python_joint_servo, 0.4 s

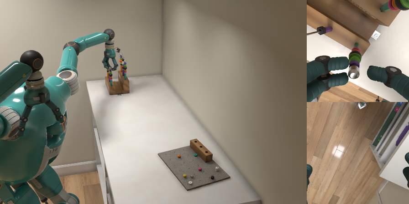R joints 169 100 -91 121 140 -115 4, 278 -284 1166, -1 0 -100, 47 88 0, 126, tips 0 -75 146, 12 74 147, -12 74 147. L joints 114 143 -101 58 -76 95 -91, 69 795 969, 0 0 -100, 87 -48 1, 22, tips 0 20 129, 12 -19 131, -12 -19 130. Torso joints 394. Base. Camera 971 -1208 1772, -26 86 -43, 96 29 0
right.servo_j([2.957, 1.743, -1.585, 2.117, 2.440, -2.016, 0.068])
right.gripper.move(0.126)
right.move_thumb(0.000, -0.075, 0.146)
right.move_index(0.012, 0.074, 0.147)
right.move_middle(-0.012, 0.074, 0.147)
left.servo_j([1.991, 2.500, -1.760, 1.005, -1.331, 1.653, -1.588])
left.gripper.move(0.022)
left.move_thumb(0.000, 0.020, 0.129)
left.move_index(0.012, -0.019, 0.131)
left.move_middle(-0.012, -0.019, 0.130)
torso.move(0.394)
base.move(0.000, 0.000, 0.000)

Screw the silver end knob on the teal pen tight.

right.servo_j([2.958, 1.742, -1.584, 2.116, 2.441, -2.017, 0.068])
left.servo_j([1.931, 2.480, -1.779, 0.983, -1.269, 1.622, -0.661])
left.move_thumb(0.000, 0.020, 0.130)
